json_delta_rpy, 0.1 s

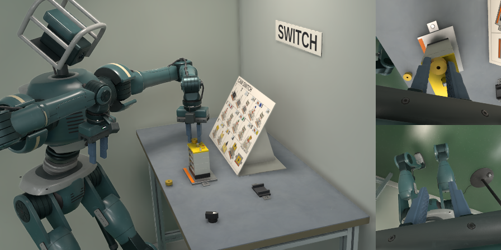R 276 -120 1022, -17 -1 -99, 0 -100 1, 33. L 333 303 932, 0 0 -100, 95 32 0, 25. Base. Camera 1269 -997 1586, -56 75 -35, 82 57 -7

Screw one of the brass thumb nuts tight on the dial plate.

{"left": {"position": {"x": 0.1, "y": 0.1, "z": 0.0}, "rotation": {"roll": -0.4, "pitch": 0.3, "yaw": -11.3}, "grip": 0.18}}
